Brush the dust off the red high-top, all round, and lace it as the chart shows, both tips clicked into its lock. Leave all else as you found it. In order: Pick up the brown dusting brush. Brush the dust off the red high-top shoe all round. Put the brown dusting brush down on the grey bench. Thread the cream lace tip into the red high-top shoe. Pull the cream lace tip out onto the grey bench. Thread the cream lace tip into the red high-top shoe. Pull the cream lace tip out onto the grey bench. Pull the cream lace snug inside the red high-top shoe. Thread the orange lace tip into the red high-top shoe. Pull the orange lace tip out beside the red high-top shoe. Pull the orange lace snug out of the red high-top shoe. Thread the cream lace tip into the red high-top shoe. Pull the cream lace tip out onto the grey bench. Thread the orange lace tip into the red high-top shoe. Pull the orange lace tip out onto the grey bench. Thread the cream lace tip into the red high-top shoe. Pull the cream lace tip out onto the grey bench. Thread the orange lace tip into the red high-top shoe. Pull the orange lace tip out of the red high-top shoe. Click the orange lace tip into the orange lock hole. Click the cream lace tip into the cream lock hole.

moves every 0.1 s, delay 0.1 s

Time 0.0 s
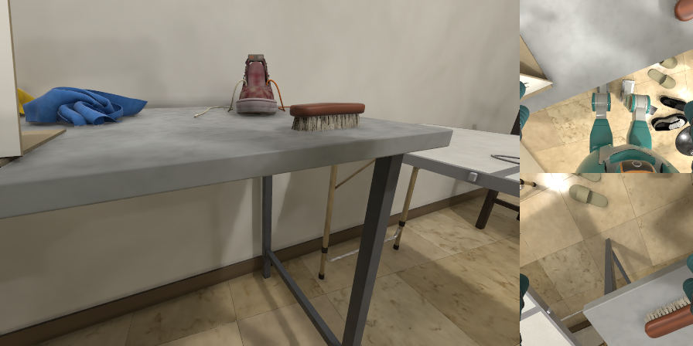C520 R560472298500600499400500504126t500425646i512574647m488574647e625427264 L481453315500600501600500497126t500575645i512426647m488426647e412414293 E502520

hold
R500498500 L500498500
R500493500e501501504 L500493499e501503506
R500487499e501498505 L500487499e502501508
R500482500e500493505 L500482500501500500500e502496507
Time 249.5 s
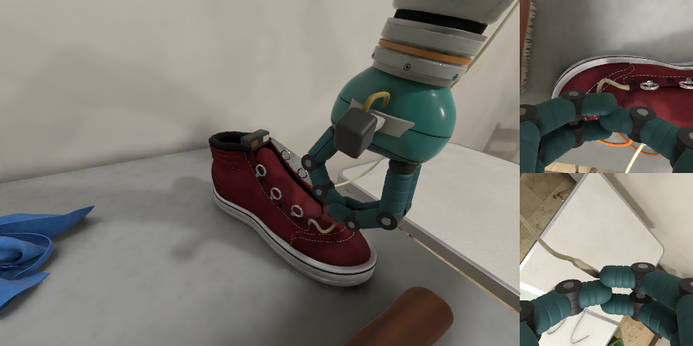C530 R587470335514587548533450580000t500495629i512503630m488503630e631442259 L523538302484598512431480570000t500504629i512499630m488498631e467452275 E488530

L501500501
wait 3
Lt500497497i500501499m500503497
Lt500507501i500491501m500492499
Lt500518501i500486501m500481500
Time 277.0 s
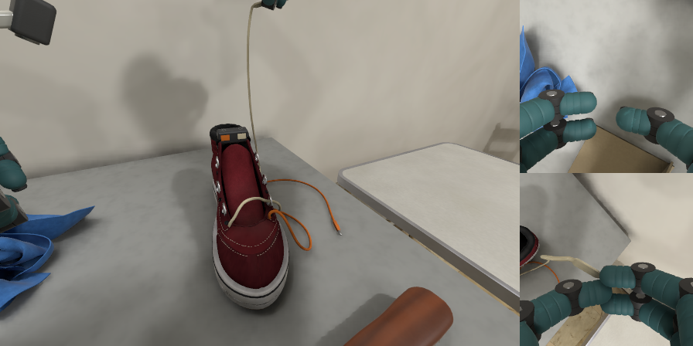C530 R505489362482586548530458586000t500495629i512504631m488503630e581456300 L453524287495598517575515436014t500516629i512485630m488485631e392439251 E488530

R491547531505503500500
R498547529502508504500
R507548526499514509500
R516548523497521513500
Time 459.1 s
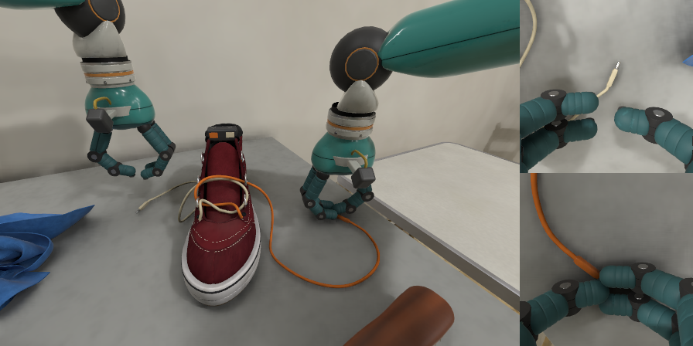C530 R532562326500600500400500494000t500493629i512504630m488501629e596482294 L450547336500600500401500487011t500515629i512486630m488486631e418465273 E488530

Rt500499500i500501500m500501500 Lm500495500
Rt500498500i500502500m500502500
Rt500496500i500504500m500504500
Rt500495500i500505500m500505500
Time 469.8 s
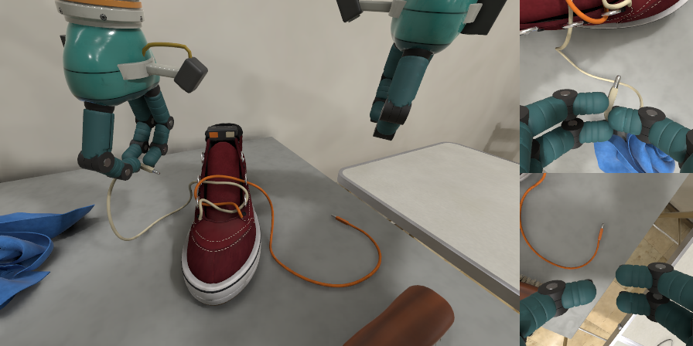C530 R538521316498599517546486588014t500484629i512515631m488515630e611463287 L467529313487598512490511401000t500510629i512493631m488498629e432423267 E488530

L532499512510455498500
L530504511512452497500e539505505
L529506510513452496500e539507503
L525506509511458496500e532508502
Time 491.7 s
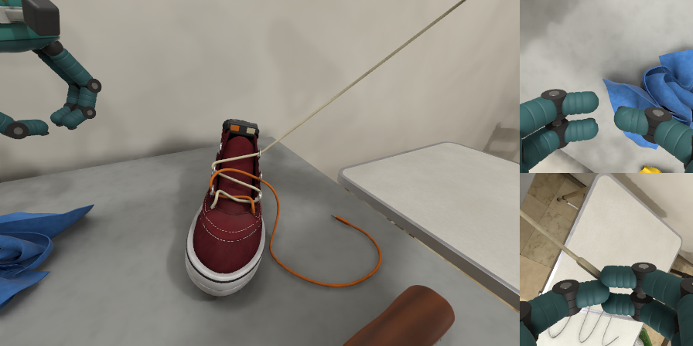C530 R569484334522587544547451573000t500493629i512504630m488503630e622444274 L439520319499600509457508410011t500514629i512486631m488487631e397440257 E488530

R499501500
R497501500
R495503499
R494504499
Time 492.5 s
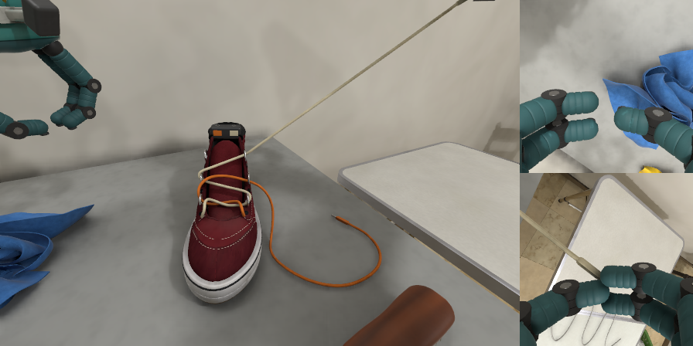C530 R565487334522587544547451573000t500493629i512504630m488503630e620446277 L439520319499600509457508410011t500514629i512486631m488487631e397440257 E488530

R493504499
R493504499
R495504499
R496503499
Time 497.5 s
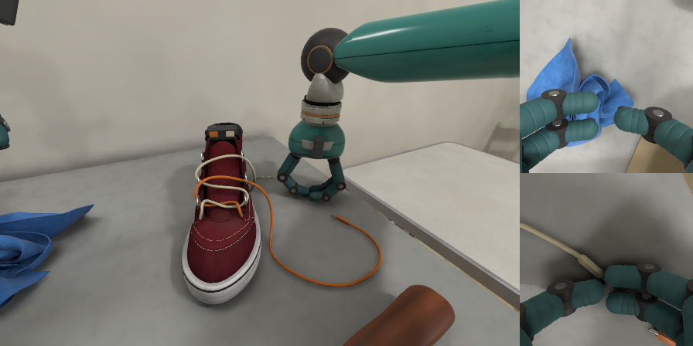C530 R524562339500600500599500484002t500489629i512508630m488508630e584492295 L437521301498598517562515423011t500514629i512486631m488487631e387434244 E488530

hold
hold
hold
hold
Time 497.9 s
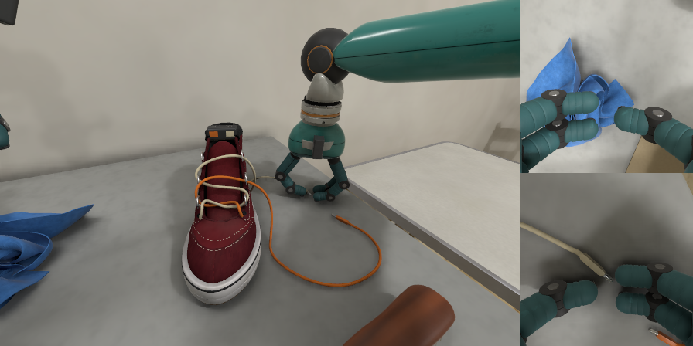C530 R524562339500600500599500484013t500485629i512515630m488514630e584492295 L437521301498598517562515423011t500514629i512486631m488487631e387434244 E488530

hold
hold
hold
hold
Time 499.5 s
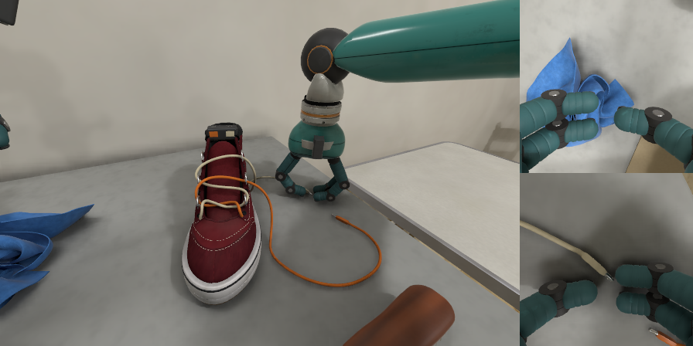C530 R524562339500600500599500484013t500485629i512515630m488515630e584492295 L437521301498598517562515423011t500514629i512486631m488487631e387434244 E488530

hold
hold
hold
hold
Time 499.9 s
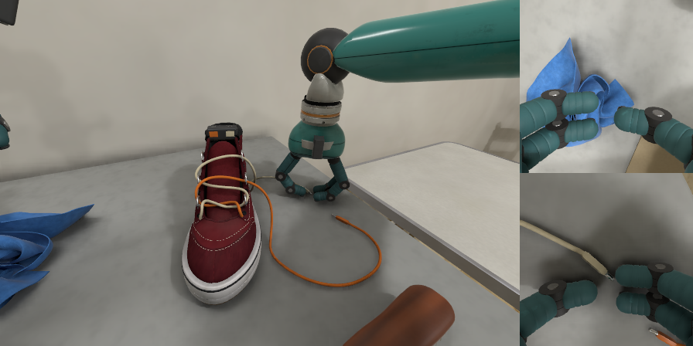C530 R524562339500600500599500484013t500485629i512515630m488515630e584492295 L437521301498598517562515423011t500514629i512486631m488487631e387434244 E488530

hold
hold
hold
hold
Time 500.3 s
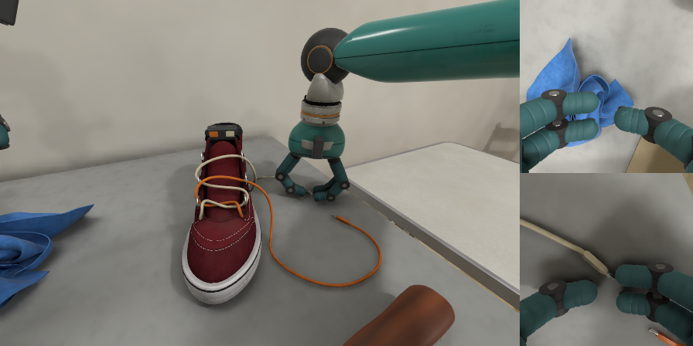C530 R524562339500600500599500484013t500485629i512515630m488515630e584492295 L437521301498598517562515423011t500514629i512486631m488487631e387434244 E488530

hold
hold
hold
hold
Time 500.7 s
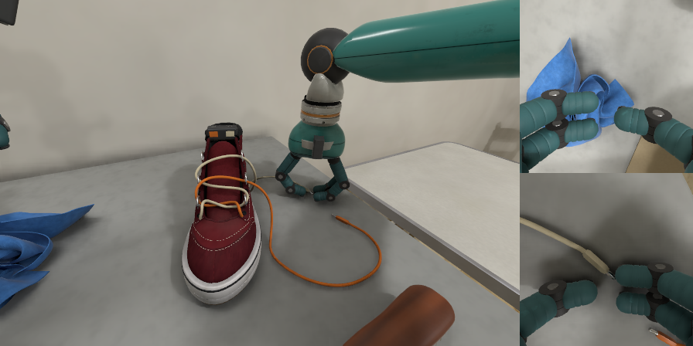C530 R524562339500600500599500484013t500485629i512515630m488515630e584492295 L437521301498598517562515423011t500514629i512486631m488487631e387434244 E488530

hold
hold
hold
hold
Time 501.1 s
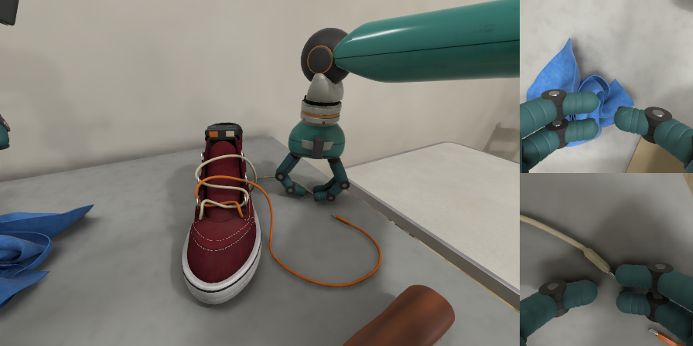C530 R524562339500600500599500484013t500485629i512515630m488515630e584492295 L437521301498598517562515423011t500514629i512486631m488487631e387434244 E488530

hold
hold
R500497500
R500493499
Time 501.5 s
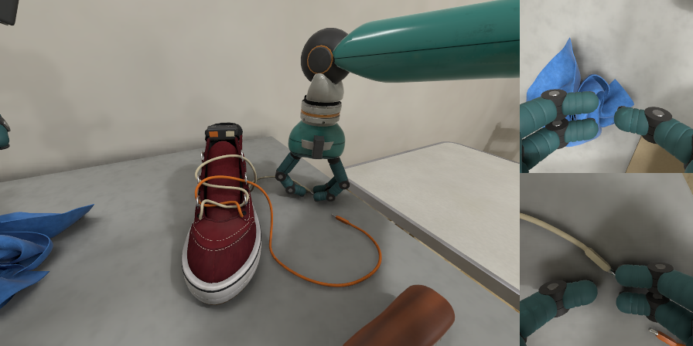C530 R524562339500600500599500484013t500485629i512515630m488515630e584491295 L437521301498598517562515423011t500514629i512486631m488487631e387434244 E488530

R501488498500498500500
R504487494500495500500
R511491485500487500500
R517497475500479499500
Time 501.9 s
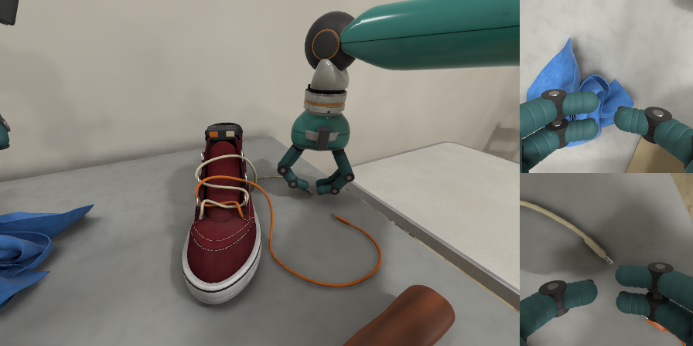C530 R525557337500600500599500490013t500485629i512515630m488515630e586490295 L437521301498598517562515423011t500514629i512486631m488487631e387434244 E488530

R522502468500472499500
R523505465500470500500
R520505471500476500500e527494488
R514503480499483500500
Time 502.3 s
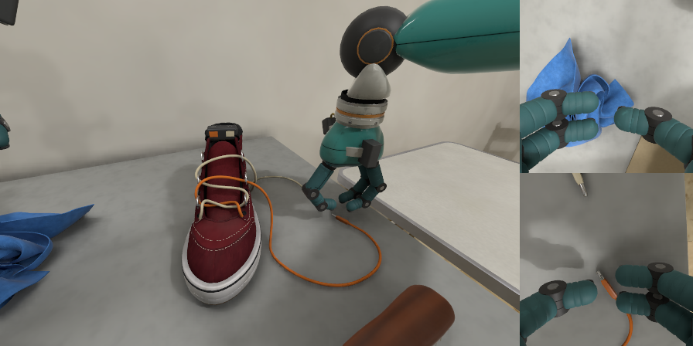C530 R535558323500600501596500529013t500485629i512515630m488515630e599488291 L437521301498598517562515423011t500514629i512486631m488487631e387434244 E488530

R506501491499491500500
hold
hold
hold
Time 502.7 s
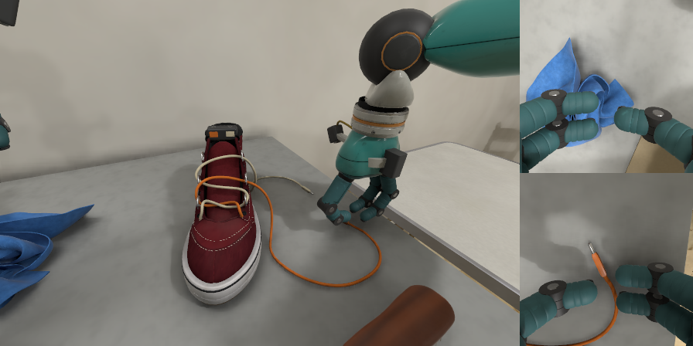C530 R537559319500600500592500540013t500485629i512515630m488515630e604487288 L437521301498598517562515423011t500514629i512486631m488487631e387434244 E488530

R499503499500502500500
R499506499500503500500
R499507499500503500500
R498506499500503500500
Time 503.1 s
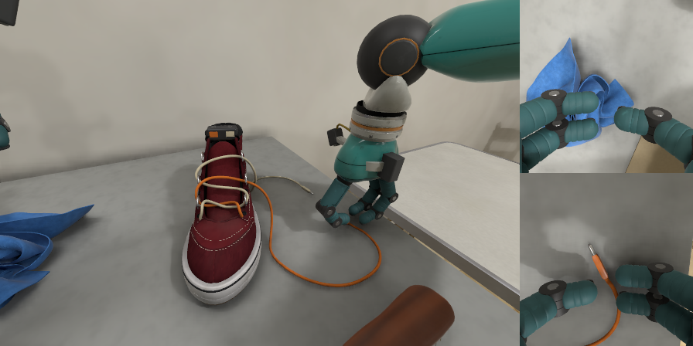C530 R537560319500600500593500537013t500485629i512515630m488515630e604488288 L437521301498598517562515423011t500514629i512486631m488487631e387434244 E488530

R499504499
R500501500500501500500
hold
hold
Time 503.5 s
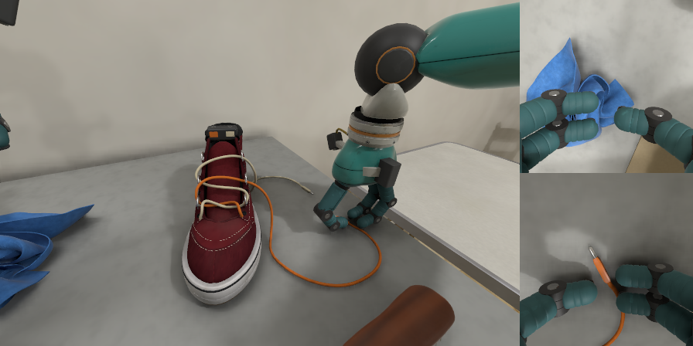C530 R536562319500600500594500535013t500485629i512515630m488515630e603489288 L437521301498598517562515423011t500514629i512486631m488487631e387434244 E488530

R500501500
R500504500
R500506500
R500506500t500499501
R499499500m500501502
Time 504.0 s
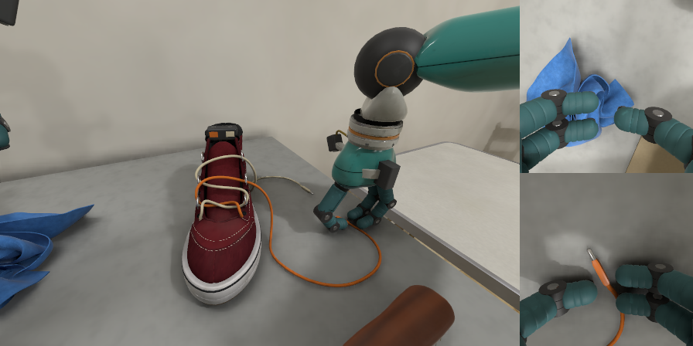C530 R537563319500600500594500535013t500485629i512515630m488514629e603489288 L437521301498598517562515423011t500514629i512486631m488487631e387434244 E488530

hold
hold
R500500500m500501502
hold
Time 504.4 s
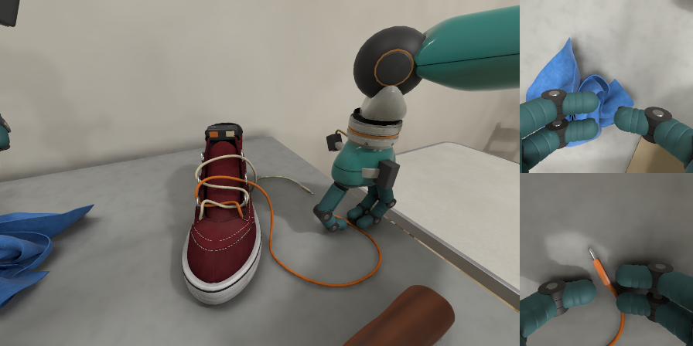C530 R536562319500600500594500535014t500484630i512515630m488515630e603489288 L437521301498598517562515423011t500514629i512486631m488487631e387434244 E488530

hold
R500500500
R500499501
Rm500502502
R500501501
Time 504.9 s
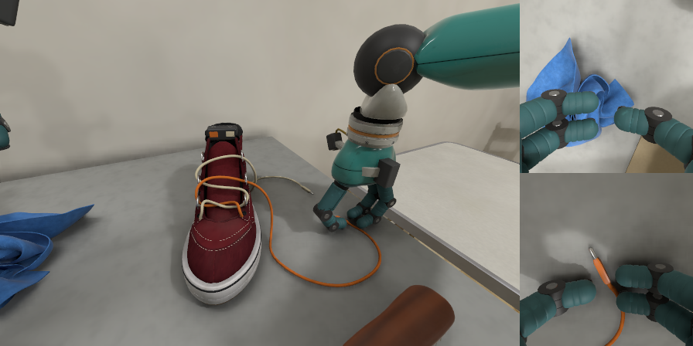C530 R536562319500600500594500535014t500484630i512515630m488515631e603489288 L437521301498598517562515423011t500514629i512486631m488487631e387434244 E488530

hold
R500502501m500501501
hold
Rm500501501
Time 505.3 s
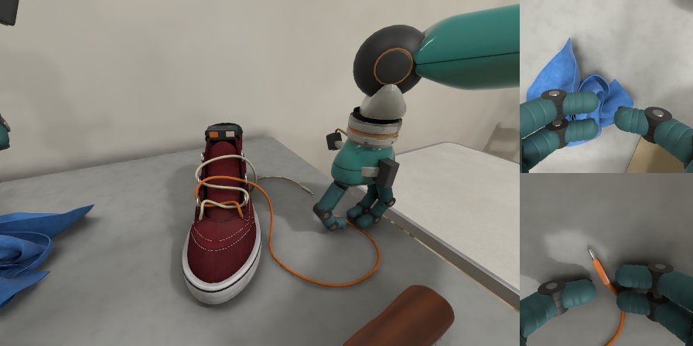C530 R536562320500600500594500535014t500484630i512515630m488515631e603489288 L437521301498598517562515423011t500514629i512486631m488487631e387434244 E488530

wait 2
Rt500505499i500495500m500495500
hold
Rt500505500m500495500
Rt500504500i500495500m500495500
Rt500503500i500495500m500495500
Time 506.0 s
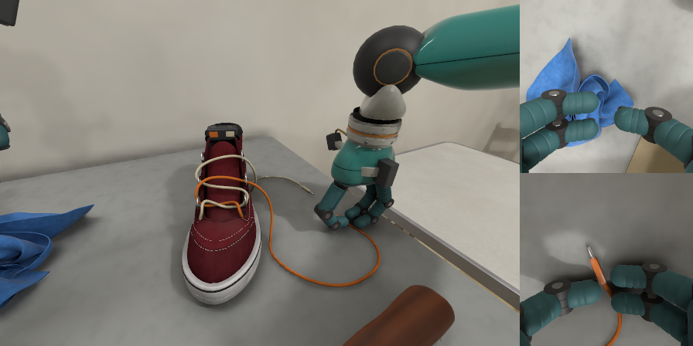C530 R536562320500600500594500535005t500488629i512510630m488510630e603489288 L437521301498598517562515423011t500514629i512486631m488487631e387434244 E488530

Rt500504500i500495500
Rt500504500i500495500m500496501
Rt500499500i500501500m500496501
Ri500500499m500495500
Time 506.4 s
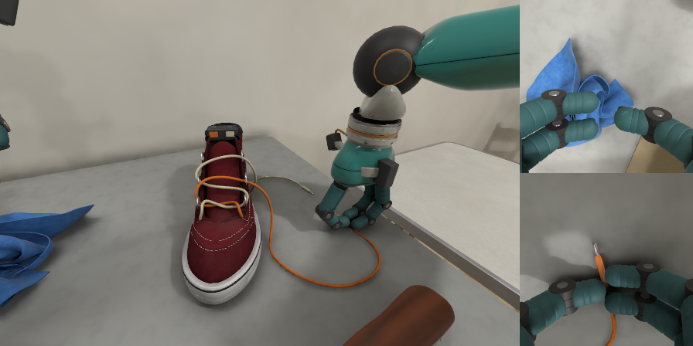C530 R536562320500600500594500535000t500491630i512507631m488505630e603489288 L437521301498598517562515423011t500514629i512486631m488487631e387434244 E488530

Rt500502499i500498499m500500499
Rt500505497i500496498m500500499
R500501500t500507497i500495498m500499499
R500501500
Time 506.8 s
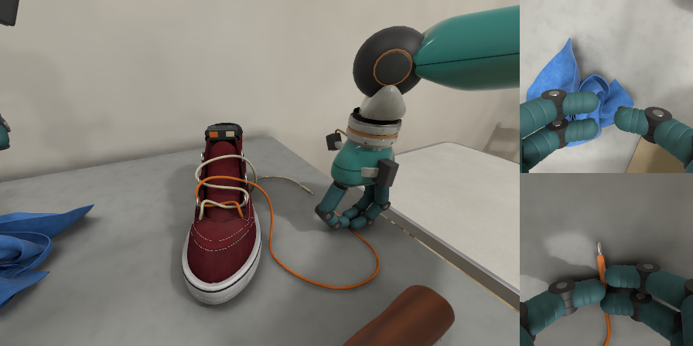C530 R536562320500600500594500535000t500491630i512507631m488503630e603489288 L437521301498598517562515423011t500514629i512486631m488487631e387434244 E488530

hold
hold
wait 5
Rt500504497i500495498m500501500
Rt500499498i500501499m500506501
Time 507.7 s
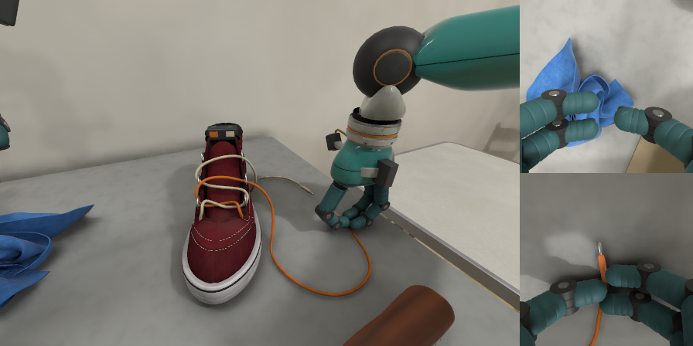C530 R536562320500600500594500535000t500491630i512508631m488502629e603489288 L437521301498598517562515423011t500514629i512486631m488487631e387434244 E488530

Rt500493499i500507499m500513501
Rt500491500i500509500m500514501
Ri500509500m500513501
Rt500496500i500505500m500510502
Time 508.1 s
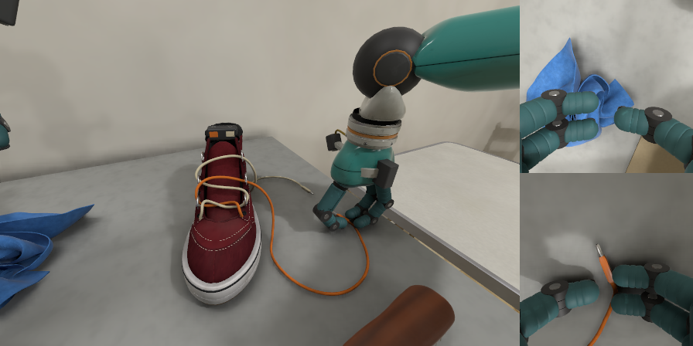C530 R536562319500600500594500535012t500484630i512514631m488512629e603489288 L437521301498598517562515423011t500514629i512486631m488487631e388434244 E488530

Ri500502500m500508502
hold
hold
Rm500503502
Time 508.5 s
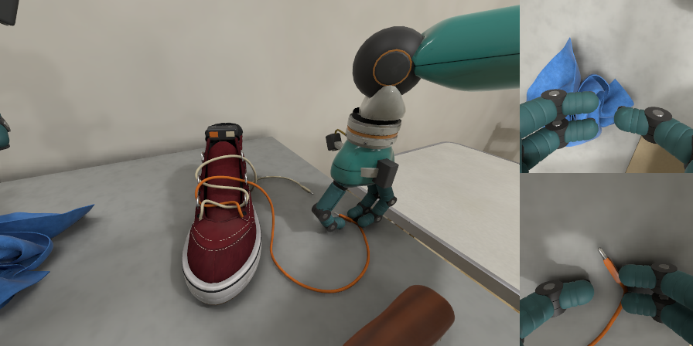C530 R536562320500600500594500535019t500482629i512517630m488519630e603489288 L437521301498598517562515423011t500514629i512486631m488487631e388434244 E488530

hold
Rm500502503
hold
Rm500501503
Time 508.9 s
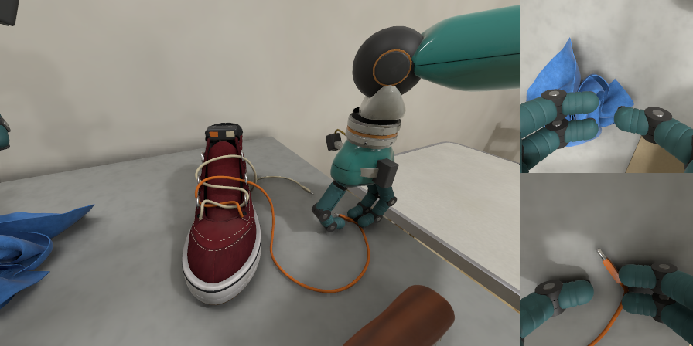C530 R536562320500600500594500535019t500482629i512517631m488519630e603489288 L437521301498598517562515423011t500514629i512486631m488487631e387434244 E488530

hold
R500499500
R500496499
R500494499m500501502
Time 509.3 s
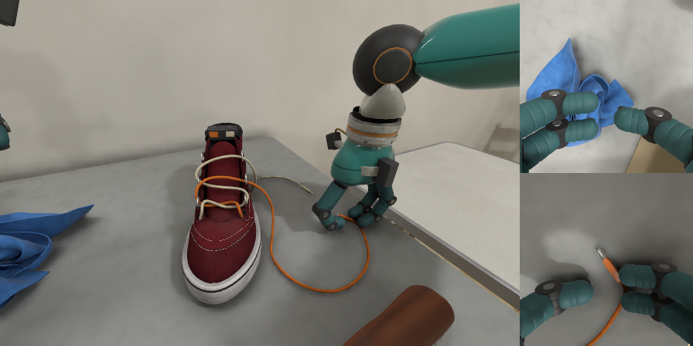C530 R536562319500600500594500535019t500482629i512517631m488519632e603489288 L437521301498598517562515423011t500514629i512486631m488487631e387434244 E488530

R501492499m500499500
R501493499m500498498
Rm500498498
hold
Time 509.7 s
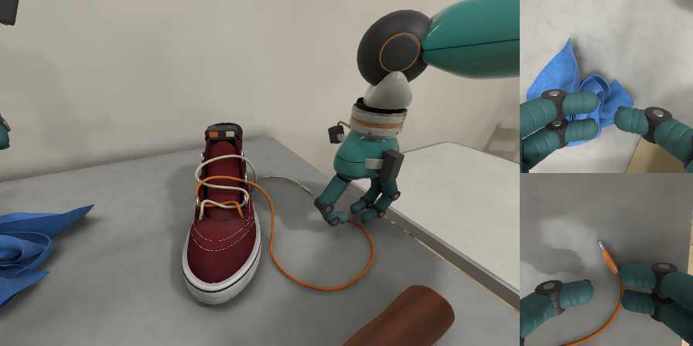C530 R537559319500600500594500535019t500482629i512517631m488518631e604488288 L437521301498598517562515423011t500514629i512486631m488487631e387434244 E488530

hold
R501503501
R503505502500499500500
R503507503500498500500
R503506503500498500500
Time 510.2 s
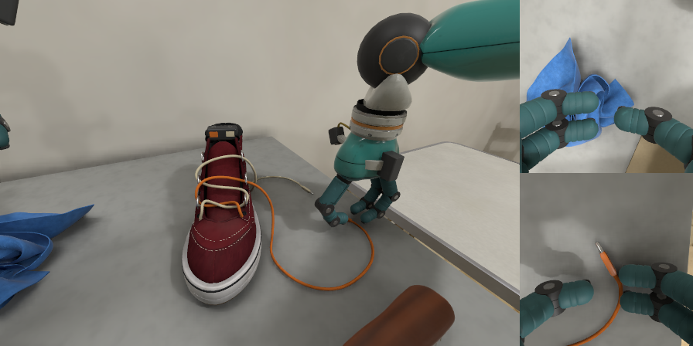C530 R537560319500600500593500536019t500482629i512517631m488518631e604488288 L437521301498598517562515423011t500514629i512486631m488487631e387434244 E488530

R502504502
hold
R500500500
hold
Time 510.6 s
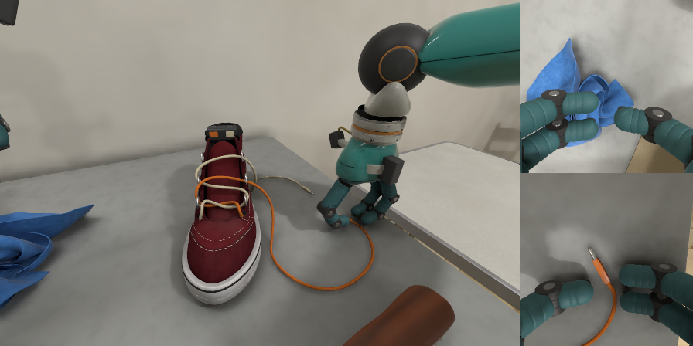C530 R538562320500600500593500537019t500482629i512517631m488518631e604489288 L437521301498598517562515423011t500514629i512486631m488487631e387434244 E488530

hold
R500503500
R500505500
R500506500
R500500500
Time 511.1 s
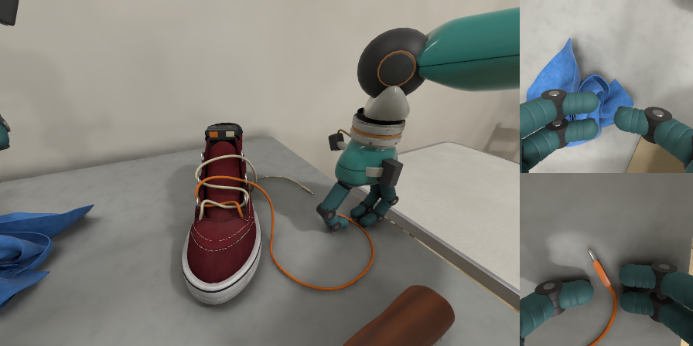C530 R538563320500600500593500537019t500482629i512517631m488517631e604489288 L437521301498598517562515423011t500514629i512486631m488487631e387434244 E488530

hold
hold
hold
hold
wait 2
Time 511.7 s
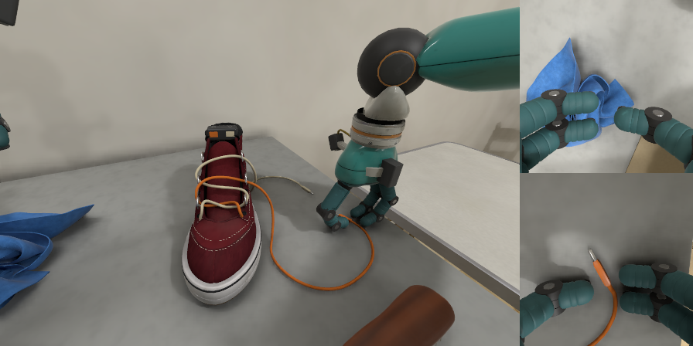C530 R538563320500600500593500537018t500482629i512517630m488517631e604489288 L437521301498598517562515423011t500514629i512486631m488487631e387434244 E488530

R500499500
R500498501
R500499502
hold
R499501500
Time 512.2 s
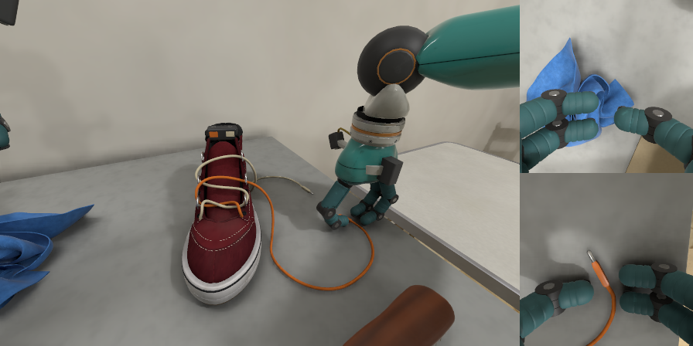C530 R538562321500600500593500537018t500482629i512517630m488517631e604489288 L437521301498598517562515423011t500514629i512486631m488487631e387434244 E488530

R500501500
R500501500
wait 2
Rt500504500i500495500m500495500
hold
Rt500504500i500495500m500495500
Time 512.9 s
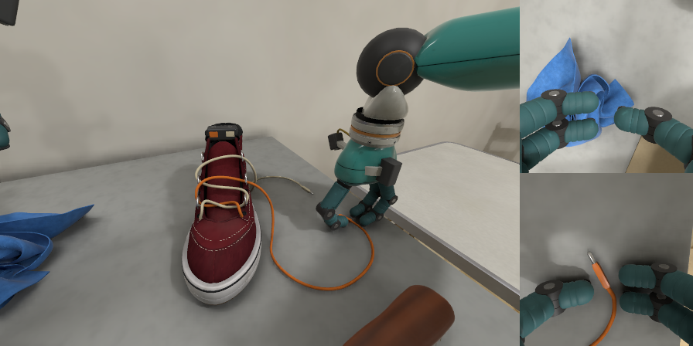C530 R538563321500600500593500537018t500482629i512517631m488517631e604489288 L437521301498598517562515423011t500514629i512486631m488487631e387434244 E488530

Rt500503500i500495500m500495500
Rt500503500i500495500m500495500
Rt500503500i500495500m500495500
Rt500504500i500495500m500495500
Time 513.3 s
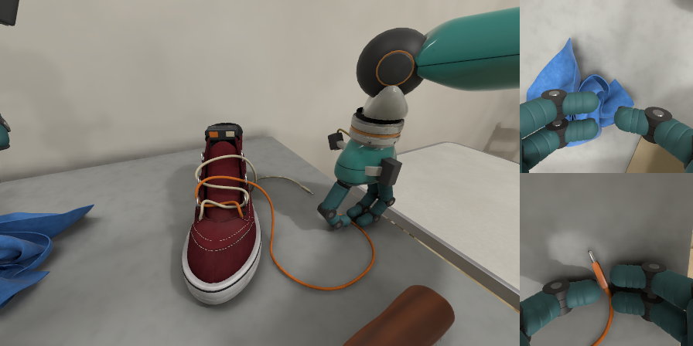C530 R538563321500600500593500537006t500487629i512510631m488510631e604489288 L437521301498598517562515423011t500514629i512486631m488487631e387434244 E488530

Rt500504500i500495500m500495500
R500501500t500502500i500495500m500495500
Rt500499500i500500499m500495500
Rt500502499i500498499m500499499
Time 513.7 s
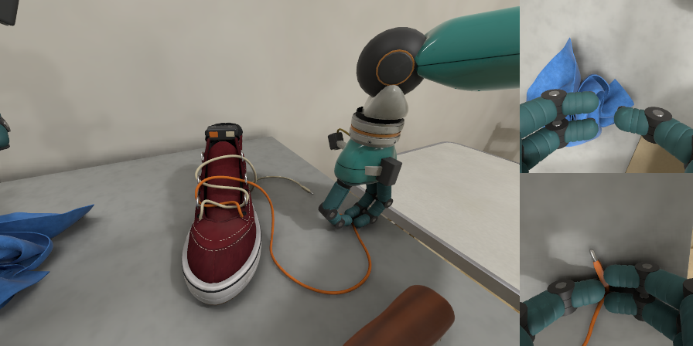C530 R538562321500600500593500537000t500490630i512506632m488505631e604489288 L437521301498598517562515423011t500514629i512486631m488487631e387434244 E488530

Rt500504498i500496498m500498498
Rt500506497i500495498m500498498
hold
hold
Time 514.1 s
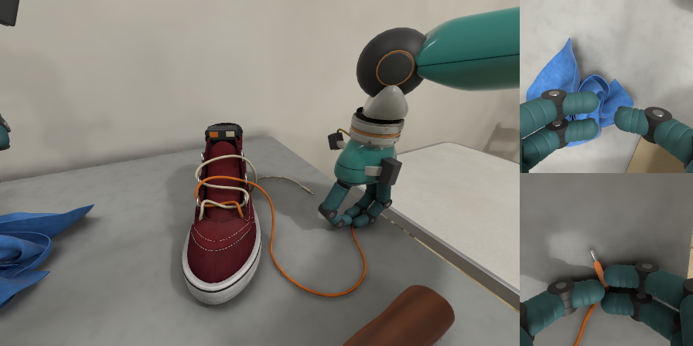C530 R538563321500600500593500537000t500490630i512506631m488503630e604489288 L437521301498598517562515423011t500514629i512486631m488487631e388434244 E488530

hold
hold
R500497500
R501491500
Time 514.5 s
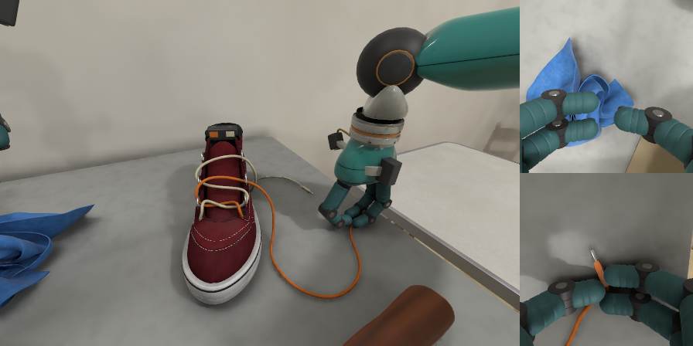C530 R538562321500600500593500537000t500490630i512507631m488502630e604489288 L437521301498598517562515423011t500514629i512486631m488487631e387434244 E488530

R501481502
R502472503
R504461506
R506452509
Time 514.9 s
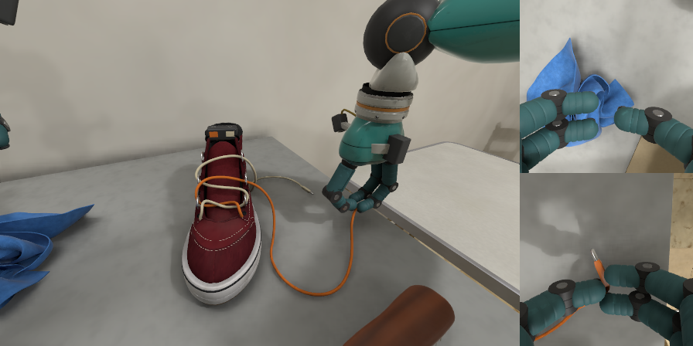C530 R539553322500600500593500537000t500490630i512507632m488502630e605486288 L437521301498598517562515423011t500514629i512486631m488487631e387434244 E488530

R507446511
R507445511499500500500
R508445512e501470503
R506447511
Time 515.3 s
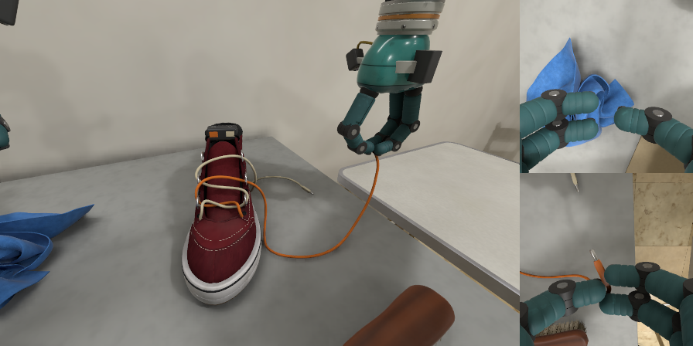C530 R542530326500600500593500537000t500491630i512507632m488502629e607475289 L437521301498598517562515423011t500514629i512486631m488487631e387434244 E488530

R496457507
R483473502
R466490496
R453504491
